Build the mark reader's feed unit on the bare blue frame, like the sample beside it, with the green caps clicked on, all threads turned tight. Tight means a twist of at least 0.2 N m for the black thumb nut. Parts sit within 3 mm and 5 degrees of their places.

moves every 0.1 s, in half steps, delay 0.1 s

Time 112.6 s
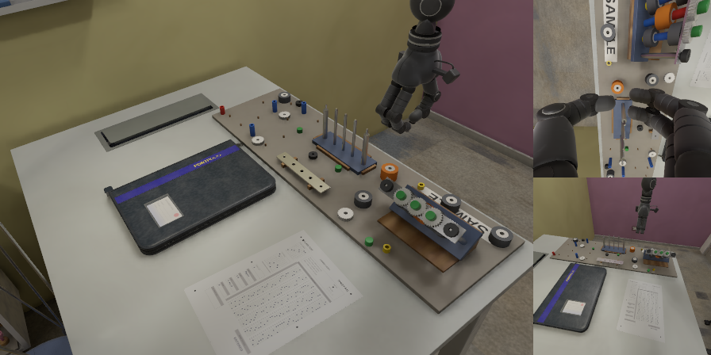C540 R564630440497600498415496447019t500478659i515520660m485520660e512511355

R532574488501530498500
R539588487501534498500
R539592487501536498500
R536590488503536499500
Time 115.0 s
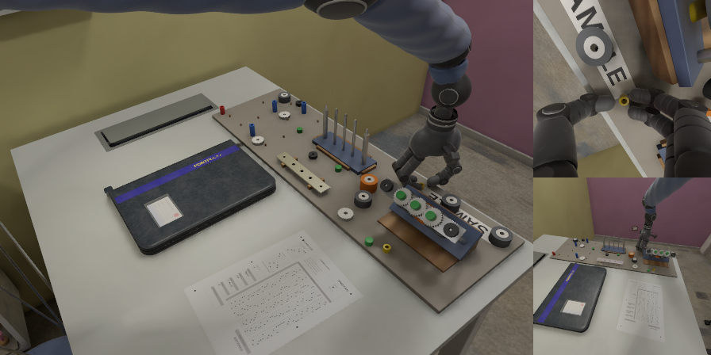C540 R579672437495600500401495489019t500478659i515520660m485520660e511527373

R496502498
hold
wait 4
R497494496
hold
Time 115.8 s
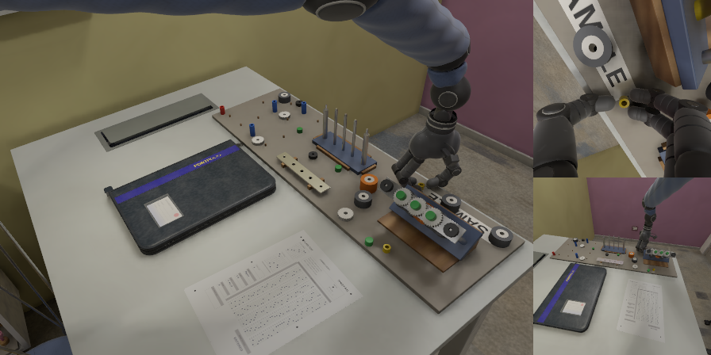C540 R579673437496600500401496489019t500478659i515520660m485520660e511527373

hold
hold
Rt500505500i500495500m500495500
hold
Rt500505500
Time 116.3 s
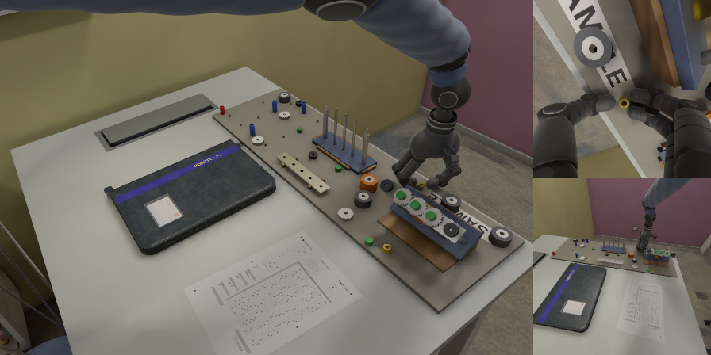C540 R579672437496600500401496489013t500482659i515517660m485517660e511527373

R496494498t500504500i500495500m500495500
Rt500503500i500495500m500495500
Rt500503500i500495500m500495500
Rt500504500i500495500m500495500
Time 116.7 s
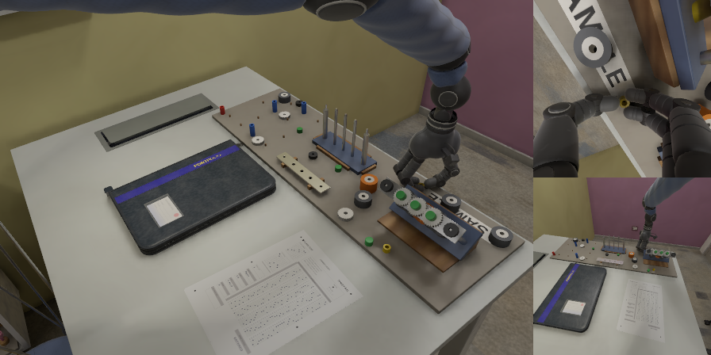C540 R579672437496600500401496489004t500485659i515512660m485512660e511527373

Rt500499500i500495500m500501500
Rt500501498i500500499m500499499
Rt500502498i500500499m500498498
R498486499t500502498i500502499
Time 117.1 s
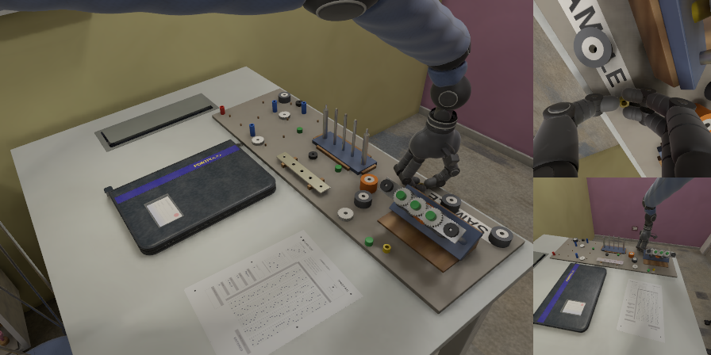C540 R579672437496600500401496489003t500485658i515510660m485512660e511527373

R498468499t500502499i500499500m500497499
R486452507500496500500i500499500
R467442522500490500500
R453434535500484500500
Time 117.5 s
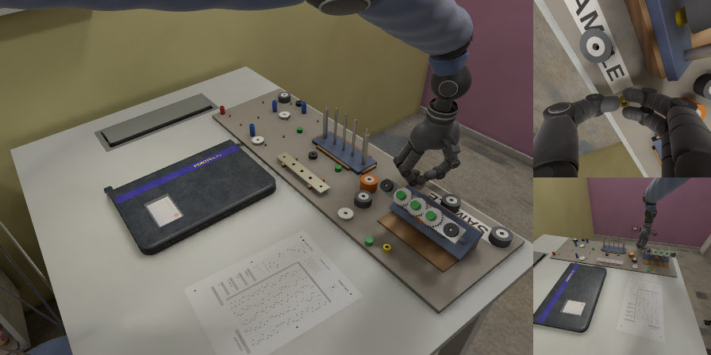C540 R576663439496600500401496485002t500486658i515510660m485511660e512523369

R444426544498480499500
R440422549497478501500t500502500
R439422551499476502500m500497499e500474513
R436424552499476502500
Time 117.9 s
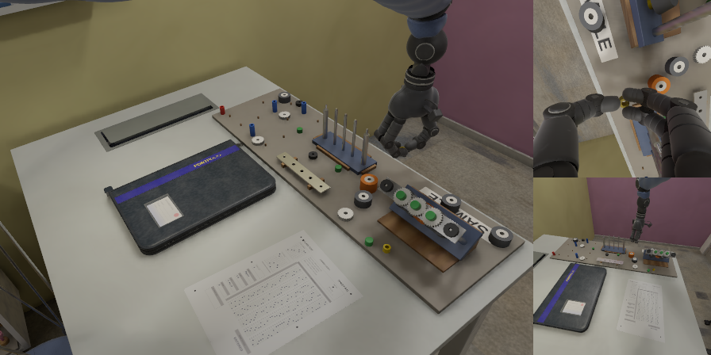C540 R563647450497600499405497468002t500486659i515510660m485511660e512516365

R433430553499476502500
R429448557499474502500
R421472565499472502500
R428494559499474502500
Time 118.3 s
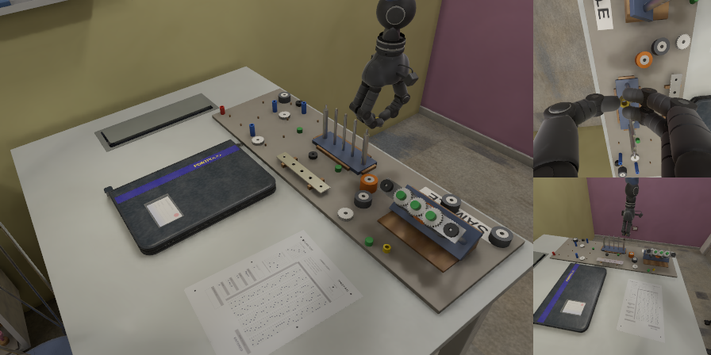C540 R548636463497600499414497450002t500486659i515510660m485511660e512513369

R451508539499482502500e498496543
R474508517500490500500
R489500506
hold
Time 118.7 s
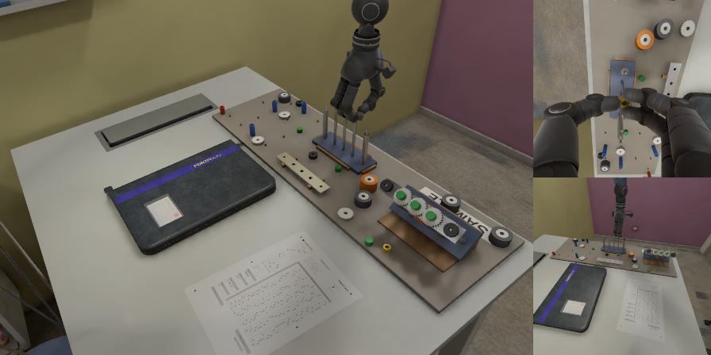C540 R541638468497600498418496442002t500486659i515510660m485511660e512512374

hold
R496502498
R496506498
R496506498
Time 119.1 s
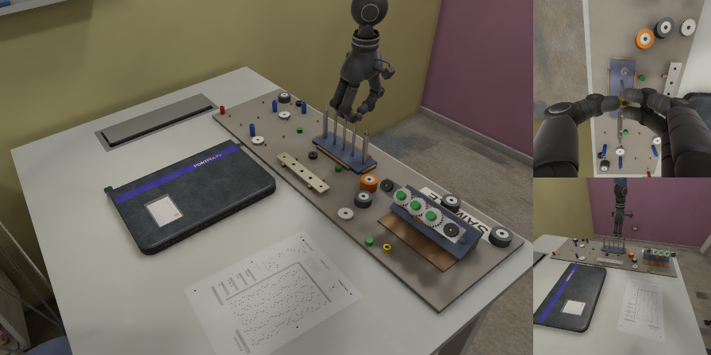C540 R541639469497600498418496442002t500486659i515510660m485511660e512512374

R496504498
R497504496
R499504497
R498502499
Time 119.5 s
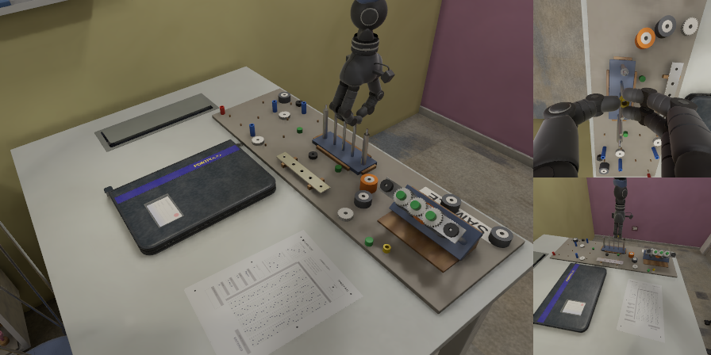C540 R541641468497600498418496442002t500486659i515510660m485511660e512513375

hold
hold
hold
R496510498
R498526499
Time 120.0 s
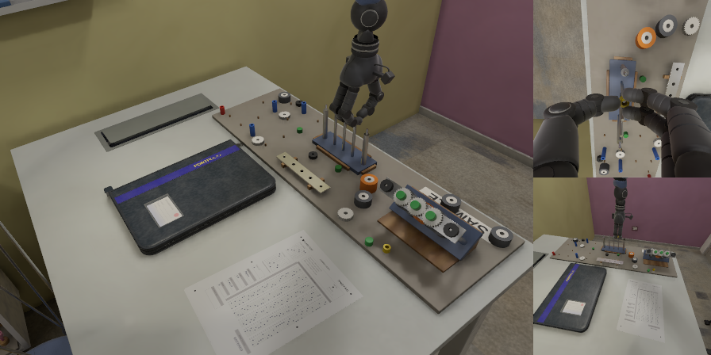C540 R541642469497600498418496442002t500486659i515510660m485511660e512513375

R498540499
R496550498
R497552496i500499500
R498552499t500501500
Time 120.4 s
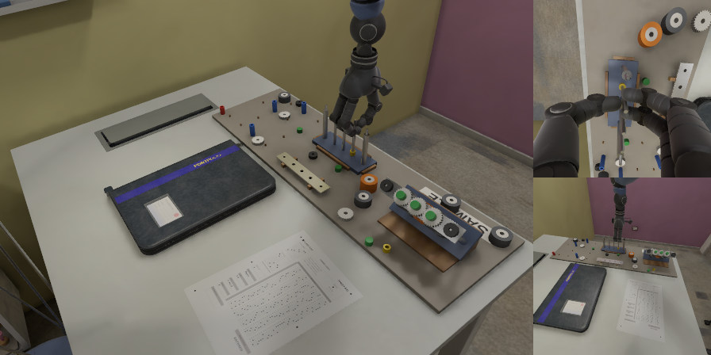C540 R541652469497600497418496442000t500488658i515509660m485508659e511517379

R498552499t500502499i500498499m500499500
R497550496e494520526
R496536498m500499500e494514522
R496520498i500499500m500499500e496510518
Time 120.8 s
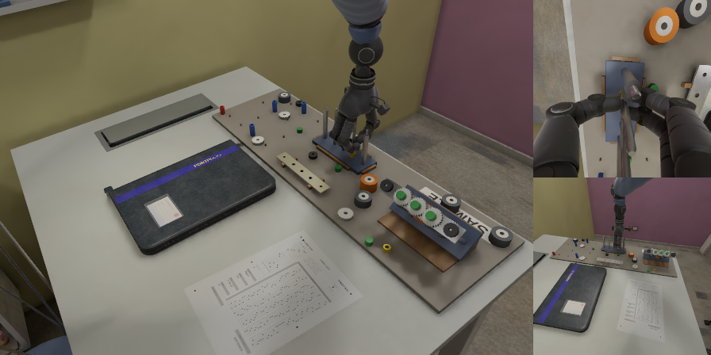C540 R541664468497600497418496442000t500489658i515508659m485508659e511521383

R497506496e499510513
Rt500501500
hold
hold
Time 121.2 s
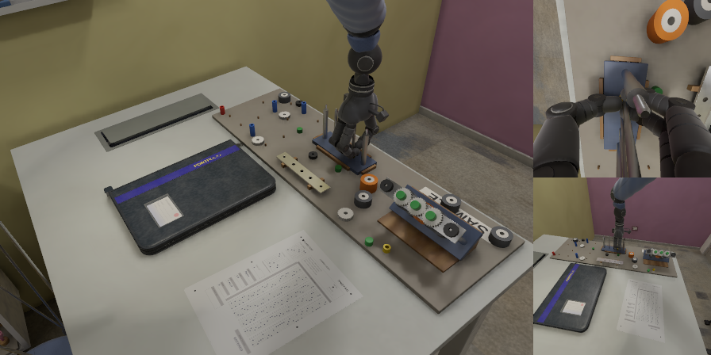C540 R541666468497600498418496442000t500489658i515507659m485507659e511521383

Rt500499500i500501500m500501500
R498494499t500495501i500506501m500506501
R498492499t500491502i500512501m500511501
R496490498t500490501i500512501m500512501
R496486498t500493500
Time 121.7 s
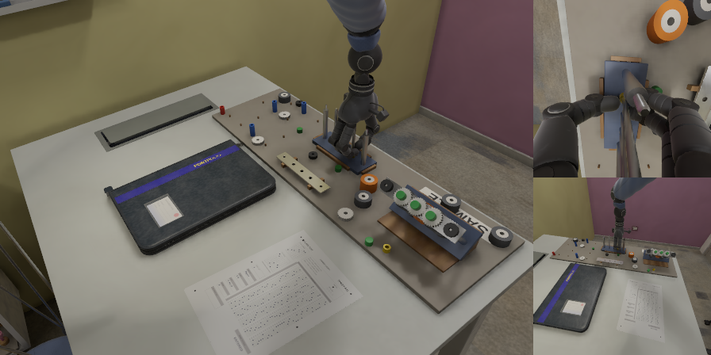C540 R541665468497600498418496442012t500482659i515516660m485516660e511521383

R498478499
R498458499
R496434498
R496424498
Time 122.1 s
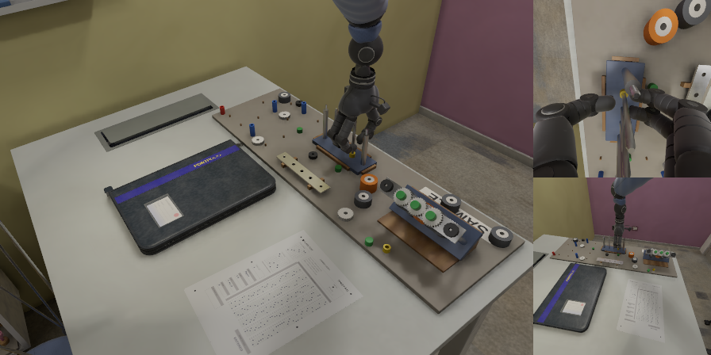C540 R541657468497600498418497442019t500478658i515520660m485520660e511518379

R498426499
R497430501
R498432499e499480497
R499440479499510502500
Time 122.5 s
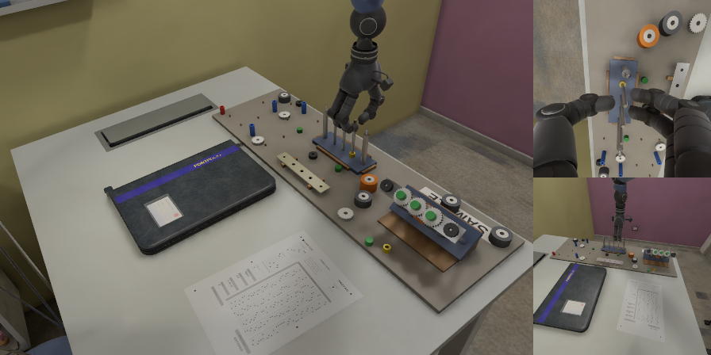C540 R541642468497600498418497442020t500478659i515520660m485520660e512513374

R498452448499522502500
R499468418500534504500
R500478401502544505500
R501486390500548504500
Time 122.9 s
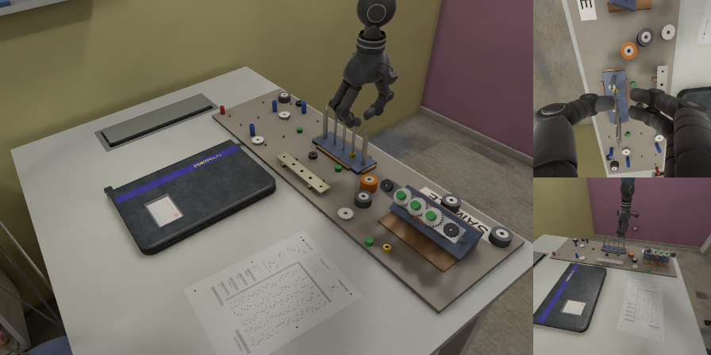C540 R542634452495600500407495464020t500478659i515520660m485520660e512514355

R499488389502548505500
R499490389503550504500
R499492389503550504500
R499494389503548504500e471528392
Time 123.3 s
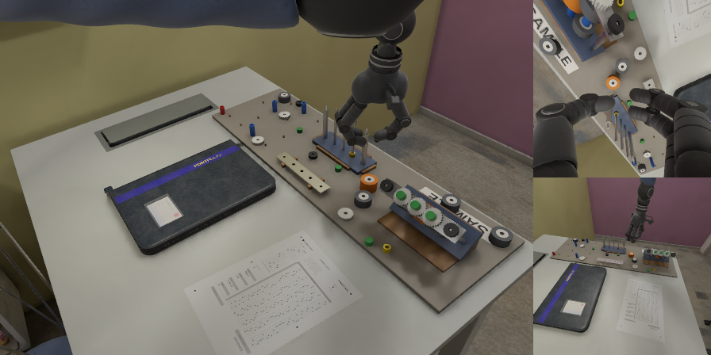C540 R542632428493600505400493502020t500478659i515520660m485520660e508518327

R498498391503548504500e466534394
R500504392503548504500e462532398
R499508394503546504500e457528403
R499524398504544502500e455526408
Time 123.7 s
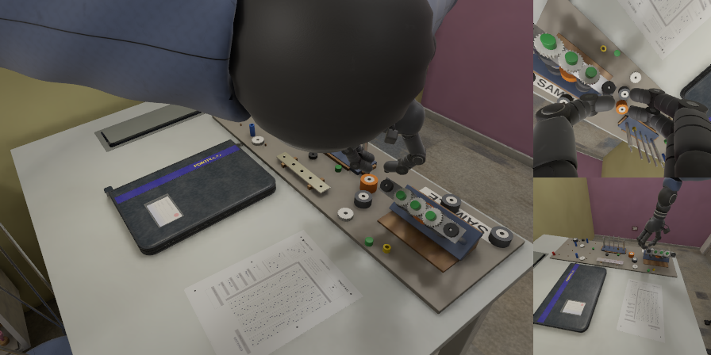C540 R542634404493599510408490537020t500478659i515520660m485520660e499525302

R498544406502540501500e457526422
R497568426502532501500
R500588453503522499500
R501592470501514498500e498510499
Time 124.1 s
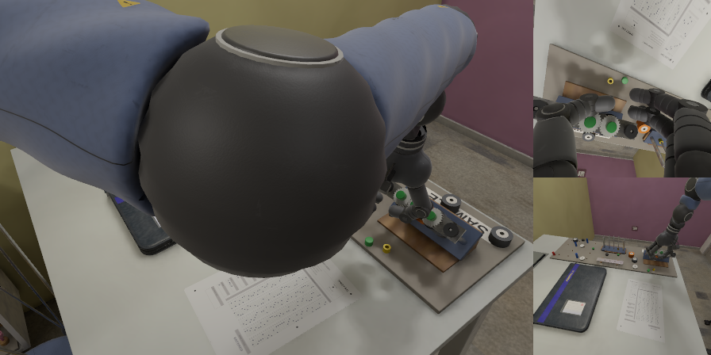C540 R542649389496599513420489559020t500478659i515520660m485520660e492529290

R499580478500508500500e503512508
R507558490501504498500e509508518
R519534502501502498500e519492531
R519514507e521486532
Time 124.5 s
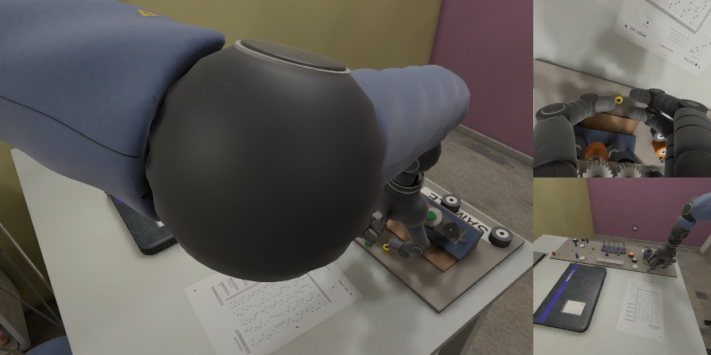C540 R545663386496599514423488562020t500478659i515520660m485520660e493530293

Re511492518
hold
hold
hold
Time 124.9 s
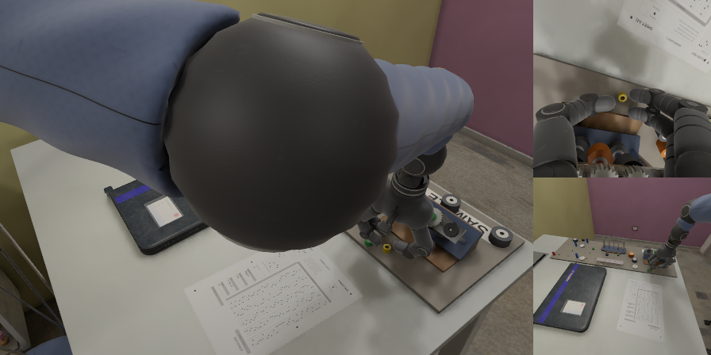C540 R546664386496599514423489562020t500478659i515520660m485520660e494529294

hold
hold
R497498501
hold
R498498499
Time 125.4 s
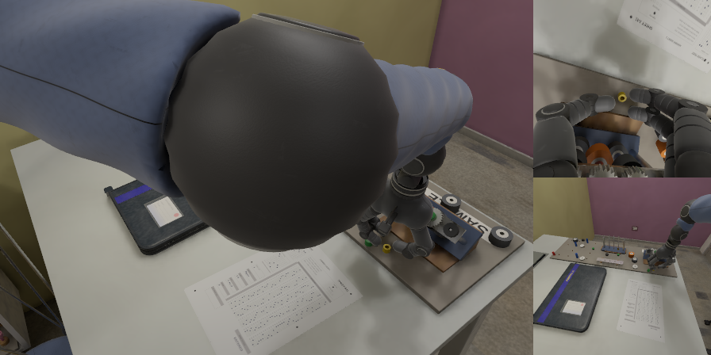C540 R546664387496599514423489562020t500478659i515520660m485520660e494529295

hold
hold
R496506503e511490518
R496518505e515484525
R496522503e513486524
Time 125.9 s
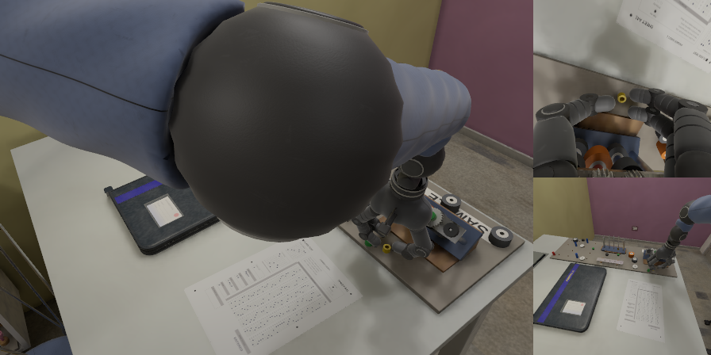C540 R546667387496599514423489562020t500478659i515520660m485520660e496527297

R496520503e514486526
R496516503e514486526
R497510501e510490520
R498506499e508486517
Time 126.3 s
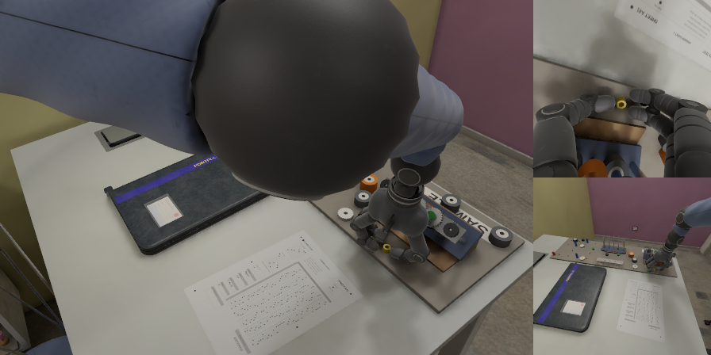C540 R546671388496599513423489562020t500478659i515520660m485520660e498525300

R498502499e508486517
Re507492514
hold
hold
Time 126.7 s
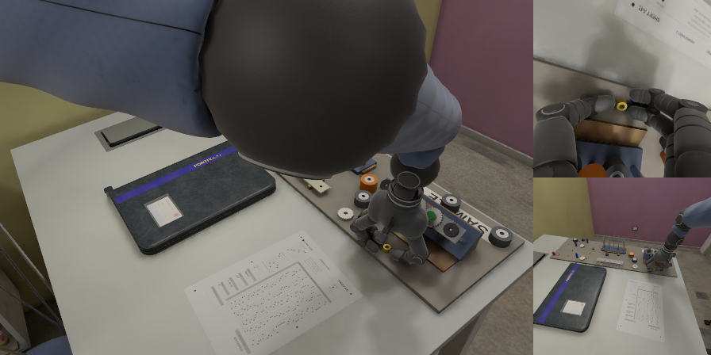C540 R546672388496599514423489562020t500478659i515520660m485520660e498523302

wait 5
R496498498
R496500498e507492514
Re507492514
R498498499
